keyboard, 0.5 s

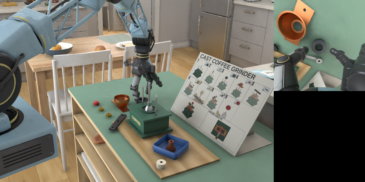R 29 606 1391, 0 100 0, 56 0 83, 69, tips 0 -47 175, 30 125 157, 0 45 178, -30 122 159. Camera 1445, 0 39 92, 100 0 0

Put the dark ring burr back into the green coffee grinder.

> d1 f11 s1 thumb 0 1 0
